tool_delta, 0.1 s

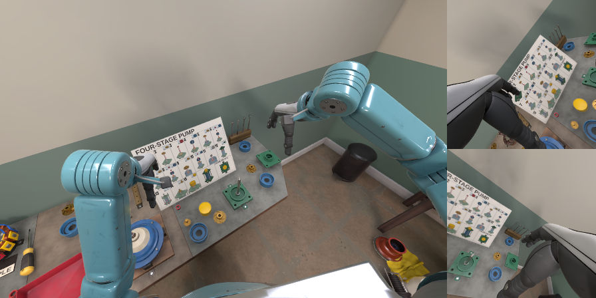R 163 333 373, 0 100 0, -20 0 98, 96, tips 15 -12 123, 21 106 124, 4 106 125. L -192 405 259, 0 100 0, 20 0 -98, 72, tips 15 12 123, 16 -105 124, 6 -44 74. Base. Camera 766, 0 72 70, 100 0 0

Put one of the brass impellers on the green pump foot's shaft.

R501498499500500500500 L499502500500500500500t500500500i500500500m500500500 B518488493
